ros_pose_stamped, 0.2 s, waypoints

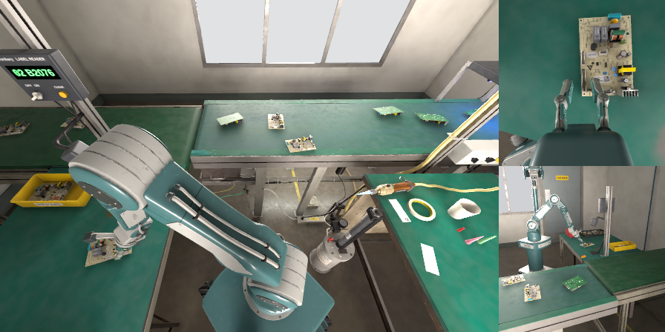R 433 325 798, 24 56 -79, 92 -39 0, 27. Base. Camera 0 107 1478, 48 -42 -77, -65 -76 0
pose: {position: {x: 0.4328, y: 0.3251, z: 0.7976}, orientation: {x: -0.788, y: -0.523, z: -0.272, w: 0.178}}
gripper: {position: 0.0266}
base: {forward: 0.0000, left: 0.0000, turn_left: 0.000}

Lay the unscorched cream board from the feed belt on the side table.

pose: {position: {x: 0.3926, y: 0.2945, z: 0.8674}, orientation: {x: -0.788, y: -0.523, z: -0.271, w: 0.177}}
gripper: {position: 0.0700}
base: {forward: 0.0004, left: 0.0000, turn_left: 0.000}
